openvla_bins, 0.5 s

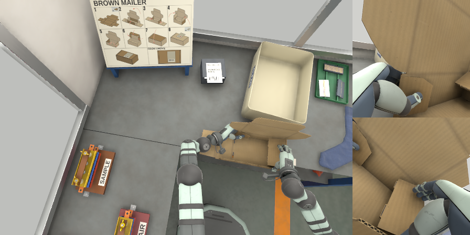R 438 178 925, 5 14 99, 35 -93 11, 81, tips 13 -15 101, 17 94 102, 3 95 103, -11 96 99. L 314 80 993, 92 28 28, -29 96 -1, 2, tips 14 -34 102, 18 -51 106, 3 -47 105, -10 -44 101. Base. Camera 1827, 0 -33 -94

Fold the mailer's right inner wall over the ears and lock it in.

126 127 130 119 128 119 255 127 128 128 128 128 128 129 128 128 128 128 128 128 128 128 128 128 128 0 128 128 128 128 128 128 128 128 128 128 128 128 128 128 128
